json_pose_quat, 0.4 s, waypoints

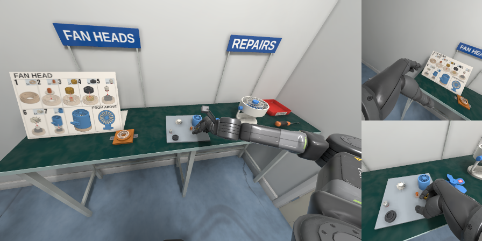R 514 -314 57, 42 42 -80, 69 -72 -1, 11, tips 14 28 125, 15 65 125, 6 44 74, -10 40 66, -22 39 60. L 379 436 285, 58 -64 -50, -80 -56 -22, 96, tips 15 12 123, 21 -106 124, 4 -106 125, -13 -107 122, -28 -104 102. Base. Head -25 32. Camera 151 -37 482, 68 -35 -64, -41 -91 6
{"right": {"position": [0.514, -0.314, 0.057], "rotation": [0.121, -0.881, -0.353, -0.289], "gripper": 0.011, "thumb": [0.014, 0.028, 0.125], "index": [0.015, 0.065, 0.125], "middle": [0.006, 0.044, 0.074], "ring": [-0.010, 0.040, 0.066], "little": [-0.022, 0.039, 0.060]}, "left": {"position": [0.379, 0.436, 0.285], "rotation": [0.142, 0.741, -0.449, 0.479], "gripper": 0.096, "thumb": [0.015, 0.012, 0.123], "index": [0.021, -0.106, 0.124], "middle": [0.004, -0.106, 0.125], "ring": [-0.013, -0.107, 0.122], "little": [-0.028, -0.104, 0.102]}, "base": [0.000, 0.000, 0.000], "head": [-0.429, 0.552]}

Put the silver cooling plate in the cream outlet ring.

{"right": {"position": [0.529, -0.320, 0.059], "rotation": [0.045, -0.948, -0.132, -0.285], "gripper": 0.010, "thumb": [0.015, 0.029, 0.125], "index": [0.015, 0.065, 0.126], "middle": [0.006, 0.043, 0.074], "little": [-0.021, 0.039, 0.060]}}
